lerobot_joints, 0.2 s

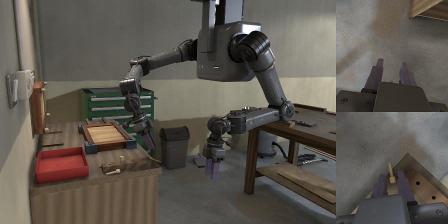R joints 74 7 -100 72 -68 14 13, 414 53 77, -35 27 -90, 62 78 0, 24. L joints -39 1 6 128 -23 -82 17, 227 260 -8, 11 3 -99, -4 -100 -4, 35. Torso joints 498. Base. Camera 818 1085 458, -41 -89 -20, -91 42 2
{"right_j1.pos": 74.3, "right_j2.pos": 6.8, "right_j3.pos": -99.9, "right_j4.pos": 71.6, "right_j5.pos": -68.3, "right_j6.pos": 14.3, "right_j7.pos": 13.2, "right_grip.pos": 26, "left_j1.pos": -39.3, "left_j2.pos": 0.7, "left_j3.pos": 6.3, "left_j4.pos": 128.2, "left_j5.pos": -23.4, "left_j6.pos": -82.3, "left_j7.pos": 16.9, "left_grip.pos": 37, "t1.pos": 498.2, "forward.pos": 0.0, "left.pos": 0.0, "turn_left.pos": 0.0}

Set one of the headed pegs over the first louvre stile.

{"right_j1.pos": 73.1, "right_j2.pos": 6.0, "right_j3.pos": -101.5, "right_j4.pos": 68.6, "right_j5.pos": -67.2, "right_j6.pos": 14.8, "right_j7.pos": 10.1, "right_grip.pos": 26, "left_j1.pos": -39.3, "left_j2.pos": 0.7, "left_j3.pos": 6.3, "left_j4.pos": 128.2, "left_j5.pos": -23.4, "left_j6.pos": -82.3, "left_j7.pos": 16.9, "left_grip.pos": 37, "t1.pos": 498.1, "forward.pos": 0.1, "left.pos": 0.1, "turn_left.pos": 0.0}
